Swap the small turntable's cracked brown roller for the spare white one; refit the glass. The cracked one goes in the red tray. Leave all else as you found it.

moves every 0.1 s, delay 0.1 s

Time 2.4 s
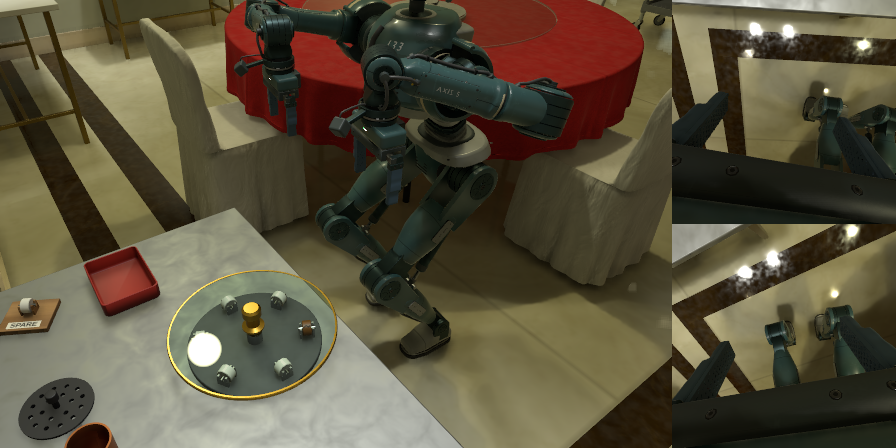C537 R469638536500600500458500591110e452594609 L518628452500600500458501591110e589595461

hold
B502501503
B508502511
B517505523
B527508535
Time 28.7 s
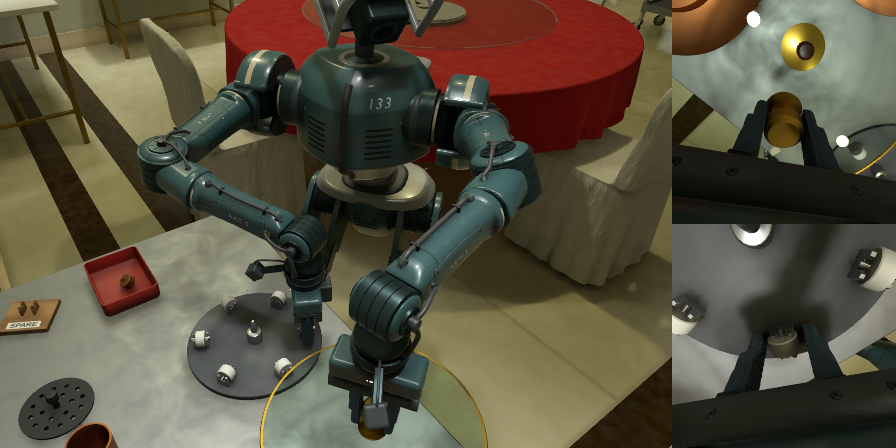C537 R487682414499600500486500599041e423616454 L512655350500600500406500534034e559595409

R500476500
R498469501500500499540e496482502 L499495502e500498500
R488466508500500499540 L496495506e502496501
R476469516500500500540 L491495513e503493501
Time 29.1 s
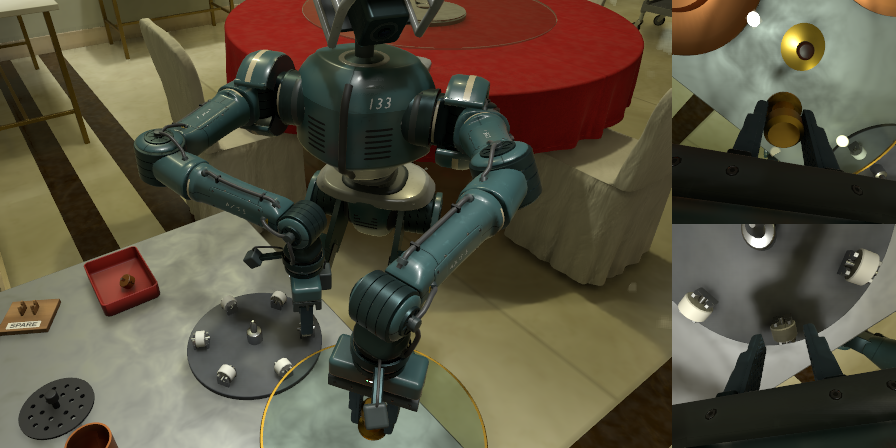C537 R486672414500600500486500599047e421610455 L512655350500600500406500534034e559595409

R464479523500501500540 L481495524e503490502
R458489526500500500540 L473495533e502489503
R454494528500500500540 L468495540e498488503
R454495529500500500532 L466495543e493487504
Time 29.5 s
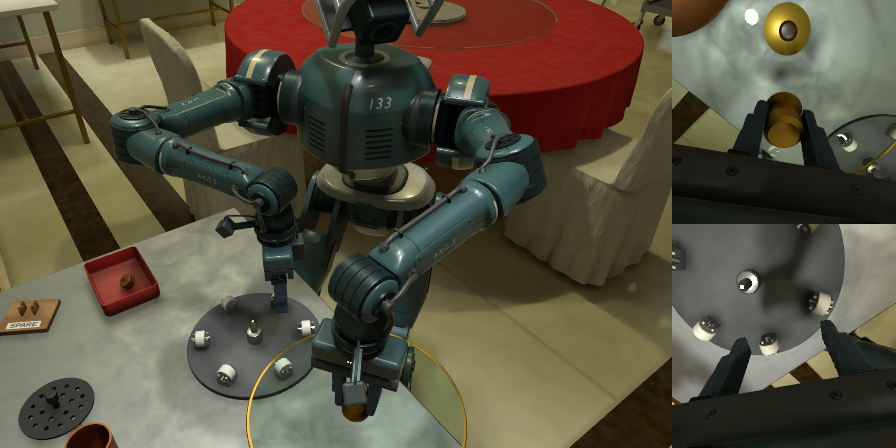C537 R470664424500600500486500599083e405606467 L503655361500600500406500534034e560591410

R455495529 L465495544e489488505
R454494529 L465495544e486490505
R454494528 L466495542e483491505
R454495528 L466495543e480491506
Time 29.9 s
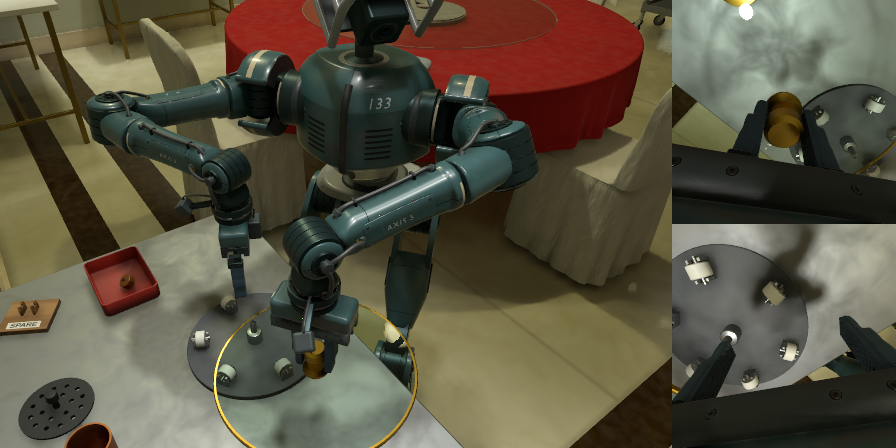C537 R451662435500600499487501599110e391606486 L489654378500600500406500533034e554587412

R455495528 L466496543e478492507
R455495528 L466495543e476493508
R455494528 L466495543e474494509
R455495529 L467497542e472496510
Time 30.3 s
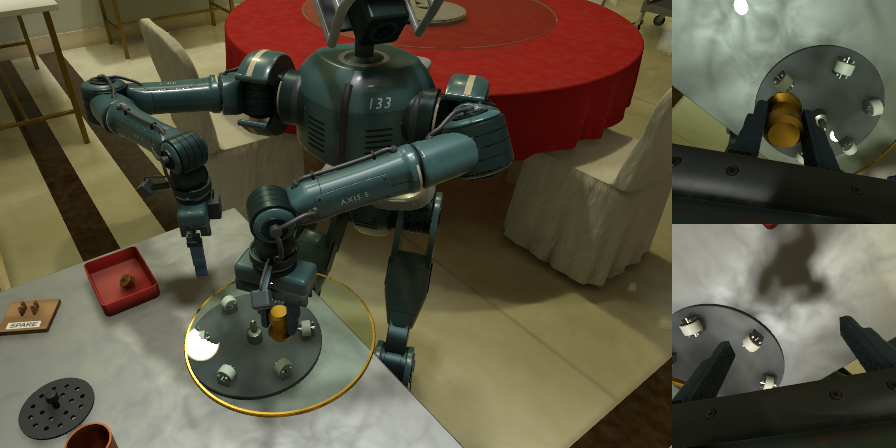C537 R432660447500600499487501599110e382607508 L474654396500600500406500533034e544585415

R457495527 L472507537e474501509
R461496525 L478516528e477507506
R470496518 L488519516e486509502
R481497512 L496514505e493507500
